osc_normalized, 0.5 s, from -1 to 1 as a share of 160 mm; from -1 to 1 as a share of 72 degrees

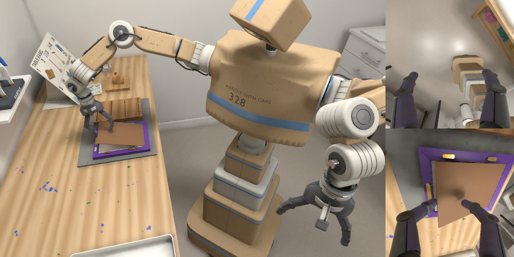R 336 -584 88, -4 24 -97, -68 71 20, 48, tips 0 -33 146, 0 31 146. L 454 279 283, 0 0 -100, 0 -100 0, 126, tips 0 75 146, 0 -74 147. Base. Camera 847 189 857, -63 -38 -67, -51 86 0

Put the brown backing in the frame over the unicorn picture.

[0.023, -0.030, -0.189, 0.012, -0.022, -0.001, 0.07, 0.000, -0.027, 0.000, 0.000, 0.011, 0.000, 0.000, 0.000, 0.000, 0.000, 0.000, 0.000, -1.00, 0.000, 0.000, 0.000, 0.000, 0.000, 0.000, 0.000, 0.000, 0.000]
